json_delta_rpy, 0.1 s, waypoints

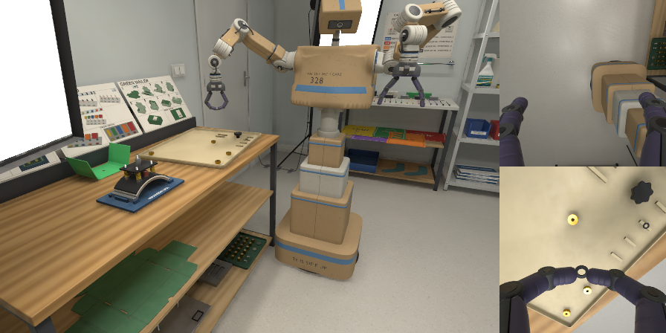R 379 -508 194, 0 0 -100, -63 77 0, 9, tips 0 -14 130, 0 12 130. L 388 332 285, 0 0 -100, 0 -100 0, 126, tips 0 75 146, 0 -74 147. Base. Camera 1647 293 485, -83 -41 -38, -43 90 -2

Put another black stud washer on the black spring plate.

{"right": {"position": {"x": -0.3, "y": 0.1, "z": 0.0}, "rotation": {"roll": 0.2, "pitch": 0.3, "yaw": -0.6}, "grip": 0.00, "thumb": {"thumb_x": 0.0, "thumb_y": 2.3, "thumb_z": -1.7}, "index": {"index_x": 0.0, "index_y": -4.2, "index_z": -2.0}}, "left": {"position": {"x": 0.4, "y": 0.3, "z": -0.4}}, "base": {"forward": 10.3, "left": 0.0, "turn_left": 0.0}}
